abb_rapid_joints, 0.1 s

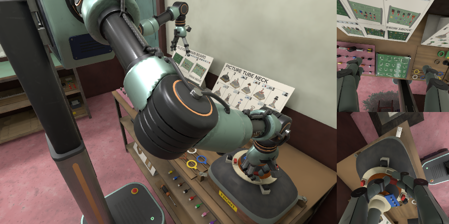R joints -25 64 93 65 -56 -152, 365 -533 223, 17 4 -99, -89 44 -13, 8, tips 0 -14 145, 12 6 146, -12 15 146. L joints 53 0 55 0 -108 90, 657 236 395, 0 0 -100, 0 -100 0, 126, tips 0 75 145, 12 -74 147, -12 -74 147. Torso joints 883. Base. Camera -94 -716 760, 46 69 -56, 81 -58 -4
T_ROB_R: MoveAbsJ [-24.9,64.4,92.6,65.4,-56.4,-152.4], vmax, fine, tool0;
T_ROB_R: g_MoveTo 7.7;
T_ROB_R: Set_thumb [0.0,-14.3,144.9];
T_ROB_R: Set_index [11.5,5.8,145.8];
T_ROB_R: Set_middle [-11.5,15.1,146.1];
T_ROB_L: MoveAbsJ [53.1,0.0,54.5,-0.1,-107.6,90.0], vmax, fine, tool0;
T_ROB_L: g_MoveTo 126.1;
T_ROB_L: Set_thumb [0.0,75.1,145.4];
T_ROB_L: Set_index [11.5,-74.1,146.5];
T_ROB_L: Set_middle [-11.5,-74.1,146.5];
Set_torso [883.5];
Set_base [0.0,0.0,0.0];

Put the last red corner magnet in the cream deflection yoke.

T_ROB_R: MoveAbsJ [-19.9,59.6,87.4,63.9,-58.4,-160.1], vmax, fine, tool0;
T_ROB_R: g_MoveTo 0.0;
T_ROB_R: Set_thumb [0.0,-11.4,143.8];
T_ROB_R: Set_index [11.5,6.1,145.7];
T_ROB_R: Set_middle [-11.5,10.5,144.5];
T_ROB_L: MoveAbsJ [53.0,0.0,54.7,0.0,-107.7,90.0], vmax, fine, tool0;
Set_base [0.0,-0.2,0.0];
